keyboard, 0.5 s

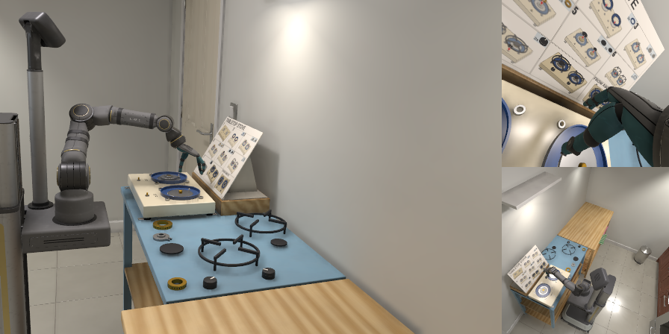R -210 468 1771, 0 100 -1, 100 0 -1, 74, tips 13 -4 105, 17 80 107, 3 84 105. Base. Camera 605, 2 24 97, 100 -7 0

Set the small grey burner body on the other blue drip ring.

> d58 f18 s118 q9 x1 thumb 0 -4 -1 index 1 -1 0
